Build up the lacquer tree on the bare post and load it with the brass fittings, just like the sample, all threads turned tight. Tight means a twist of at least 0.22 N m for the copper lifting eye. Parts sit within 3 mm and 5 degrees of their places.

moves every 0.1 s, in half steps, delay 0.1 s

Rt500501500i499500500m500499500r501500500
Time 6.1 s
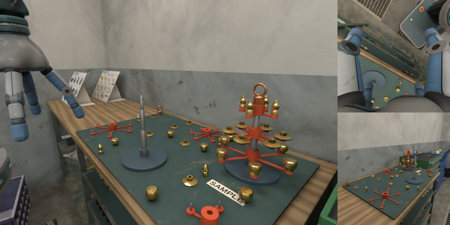C515 R429526340500600500452500588160t500407658i593500658m500593658r407500658e368470328

R506500512505500497500t500512500i488500500m500488500r512500500
R516498530514500493500
R523496542519500490500t500511499i489500499m500489499r511500499
R525494543521500488500t500511499i490500499m500490499r510500499
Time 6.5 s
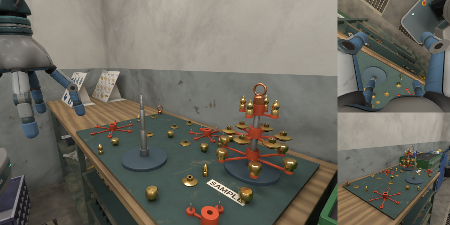C515 R432526346504600508452495587143t500419658i581500658m500581658r419500658e368470328

R517496533516500491500t500512500i489500500m500489500r511500500
R507498514t500512500i488500500m500488500r512500500
Rt500513500i488500500m500488500r512500500
Rt500512500i488500500m500488500r512500500
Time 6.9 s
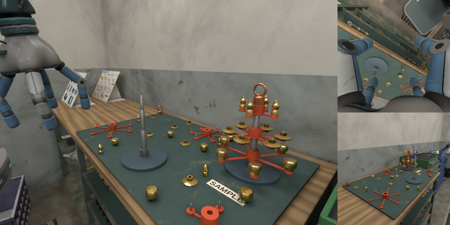C515 R435525350508599515451491587115t500434657i568500658m500568658r432500658e368470328

Rt500512500i488500500m500488500r512500500
R500494500t500512500i488500500m500488500r512500500e497494497
R500480500t500512500i488500500m500488500r512500500e497480497
R500464500t500512500i488500500m500488500r512500500e498466500
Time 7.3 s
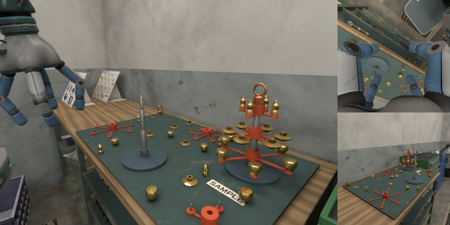C515 R435523350508599515451491587085t500450657i554500658m500554658r446500658e368468328

R500458500t500512500i488500500m500488500r512500500e498458500
R500462500t500511500i488500500m500488500r512500500e498462500
R500474500t500505500i488500500m500488500r512500500e498476501
R500490500t500503500i494500500m500494500r506500500e500492502
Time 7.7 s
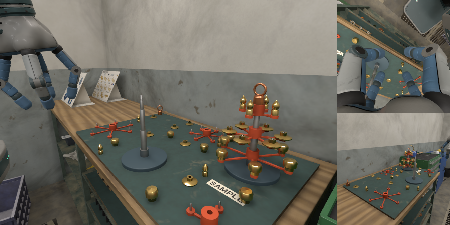C515 R435516350508599515451491587060t500463657i542500658m500542658r458500658e368461327

Ri499500500m500499500r501500500e500502500
Rt500506499i494500498m500494498r506500498
Rt500501500i499500500m500499500r501500500
Ri499500500m500499500r501500500
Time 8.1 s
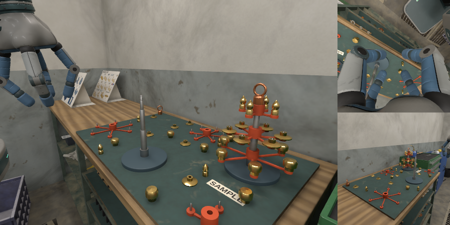C515 R435516350508599515451491587050t500466657i536500657m500536657r464500657e368460328

R500500502500502498500
R499500506500506498500
R495500521500510498500
R490502545501514496500
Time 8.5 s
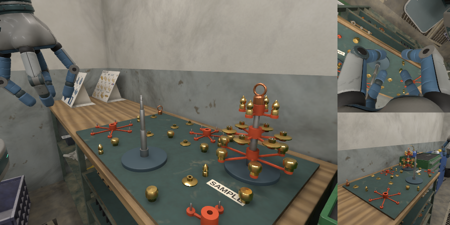C515 R434516352510598515455491589052t500465657i536500657m500536657r464500657e365460329

R484506568501514494500t500502499i497500499m500497499r503500499
R479510590501512494500t500505499i493500498m500493498r507500498
R479514598501514494500t500501500i498500500m500498500r502500500
R482514596501514496500t500498501i501500501m500501501r499500501
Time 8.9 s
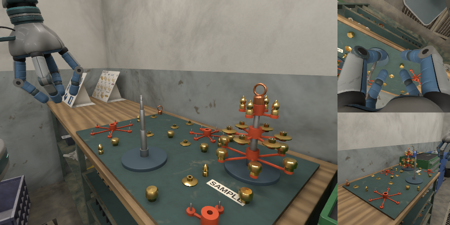C515 R431517367514598515462491592045t500468657i532500656m500532656r468500656e358463331

R481514590501514496500t500497501
R483512582501516496500
R482510578503516497500
R481508576502514499500
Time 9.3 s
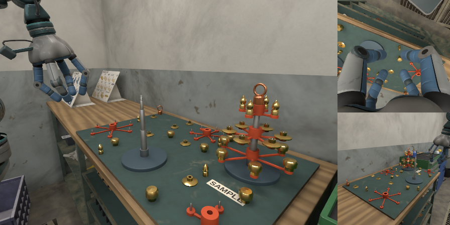C515 R427521388519597514474491596049t500465658i534500657m500534657r466500657e356470338

R479506571500514498500
R480506567500516498500e491512555
R481506557502516499500e492506543
R490504533502514499500e490504533
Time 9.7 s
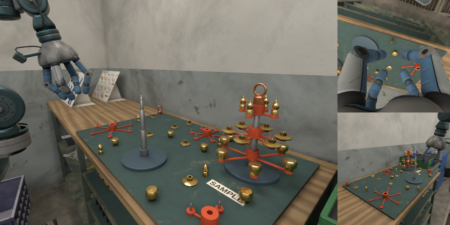C515 R423522401521597513484490598049t500465658i534500657m500534657r466500657e355473346

R494502515500510498500e491502521
Re496500509
R500500502
hold
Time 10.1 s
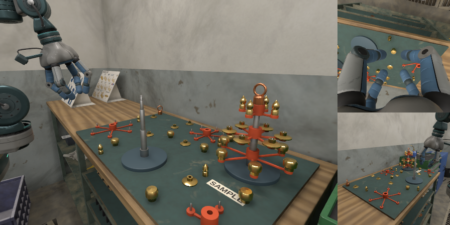C515 R422522404523597512490490599049t500465658i534500657m500534657r466500657e353473351

hold
B503500502
B513500507
B527500516
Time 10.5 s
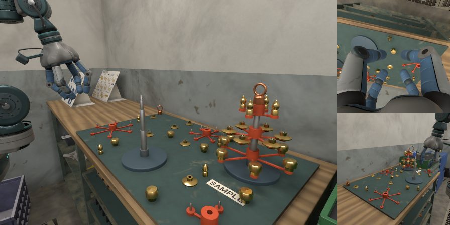C515 R422522405523596513489490599049t500465658i534500657m500534657r466500657e354473351

B540501524
B549501530
B555502532
B556502532
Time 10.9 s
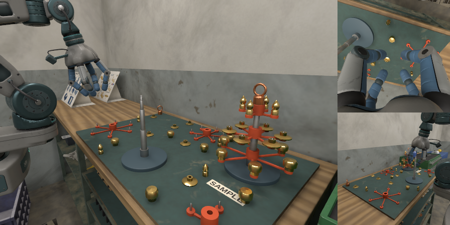C515 R434522421522596514482490598049t500465658i534500657m500534657r466500657e368473361

B553502529
B546501524
B535501519
B521500512
